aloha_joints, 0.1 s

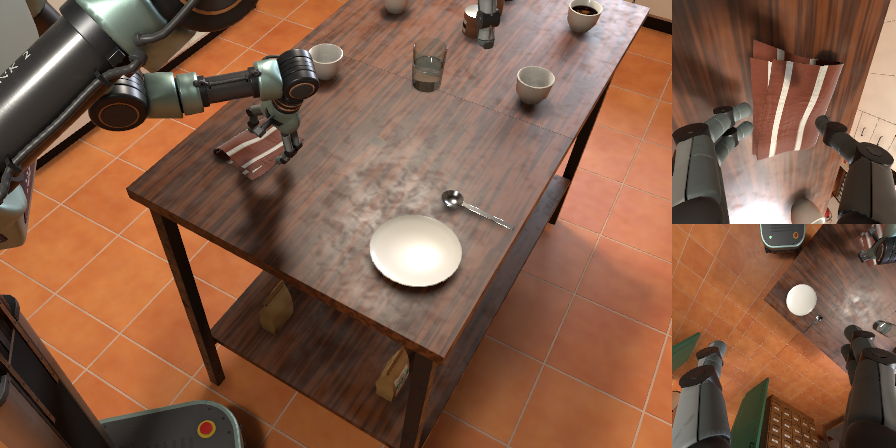R joints 111 -20 5 8 -114 -68, 623 -14 591, 0 0 -100, 0 100 0, 126, tips 0 -75 146, 12 74 147, -12 74 147. L joints 12 14 78 -6 -105 -55, 419 410 51, -27 31 -91, -60 69 41, 70, tips 0 44 145, 12 -44 147, -12 -43 147. Torso joints 941. Camera 357 -608 951, 13 64 -76, 98 -21 -1
[0.207, 0.238, 1.370, -0.111, -1.836, -0.952, 0.56, 0.000, 0.044, 0.145, 0.012, -0.044, 0.147, -0.012, -0.043, 0.147, 1.935, -0.357, 0.085, 0.136, -1.995, -1.179, 1.00, 0.000, -0.075, 0.146, 0.012, 0.074, 0.147, -0.012, 0.074, 0.147, 0.941]

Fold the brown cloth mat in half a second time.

[0.207, 0.265, 1.400, -0.027, -1.853, -0.870, 0.56, 0.000, 0.044, 0.145, 0.012, -0.044, 0.147, -0.012, -0.043, 0.147, 1.933, -0.357, 0.089, 0.135, -1.997, -1.179, 1.00, 0.000, -0.075, 0.146, 0.012, 0.074, 0.147, -0.012, 0.074, 0.147, 0.941]
